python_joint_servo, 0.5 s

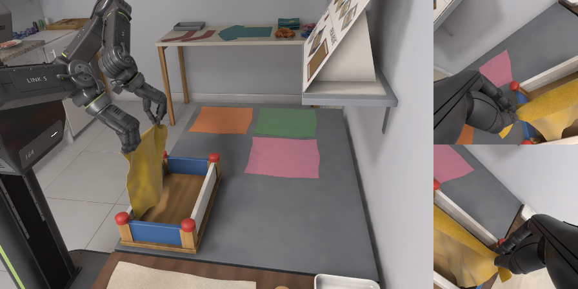R joints 137 35 -116 120 91 -68 82, 459 -82 277, -7 0 -100, 100 1 -7, 0, tips 13 34 105, 18 45 106, 4 42 104, -11 38 102, -23 40 92. L joints 141 30 -124 121 92 -71 102, 458 101 254, -6 -2 -100, -95 -31 7, 0, tips 14 -31 104, 19 -42 106, 2 -37 105, -11 -38 103, -24 -40 92. Torso joints 645. Base. Camera 859 -742 713, -22 83 -52, 97 21 -7
right.servo_j([2.393, 0.603, -2.021, 2.095, 1.592, -1.194, 1.438])
right.gripper.move(0.000)
right.move_thumb(0.013, 0.034, 0.105)
right.move_index(0.018, 0.045, 0.106)
right.move_middle(0.004, 0.042, 0.104)
right.move_ring(-0.011, 0.038, 0.102)
right.move_little(-0.023, 0.040, 0.092)
left.servo_j([2.462, 0.518, -2.161, 2.120, 1.599, -1.232, 1.776])
left.gripper.move(0.000)
left.move_thumb(0.014, -0.031, 0.104)
left.move_index(0.019, -0.042, 0.106)
left.move_middle(0.002, -0.037, 0.105)
left.move_ring(-0.011, -0.038, 0.103)
left.move_little(-0.024, -0.040, 0.092)
torso.move(0.645)
base.move(0.000, 0.000, 0.000)

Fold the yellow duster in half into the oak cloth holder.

right.servo_j([2.402, 0.606, -2.015, 2.099, 1.606, -1.202, 1.434])
right.move_thumb(0.017, 0.064, 0.088)
right.move_index(0.016, 0.025, 0.097)
right.move_middle(0.004, 0.036, 0.101)
left.servo_j([2.490, 0.504, -2.179, 2.122, 1.625, -1.222, 1.784])
left.move_thumb(0.017, -0.060, 0.090)
left.move_index(0.015, -0.023, 0.096)
left.move_middle(0.005, -0.030, 0.101)
left.move_ring(-0.011, -0.039, 0.103)
left.move_little(-0.023, -0.040, 0.092)
